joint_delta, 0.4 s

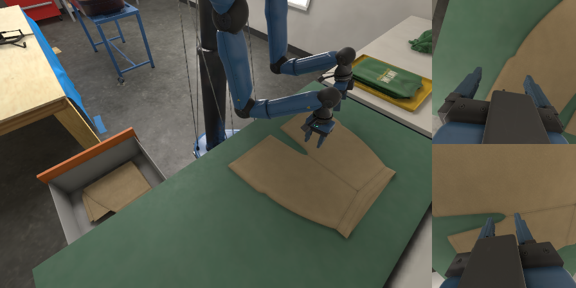R joints -8 8 115 -2 -114 -67, 480 -168 296, 14 -1 -99, 95 -28 14, 45. L joints -14 10 114 -3 -105 7, 528 114 322, 34 -3 -94, -10 -99 0, 94. Torso joints 645. Base. Camera 396 -835 970, -32 52 -79, 86 51 -2

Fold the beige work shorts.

R500501504500496500500 L500502505500495500500 T471 B500500500
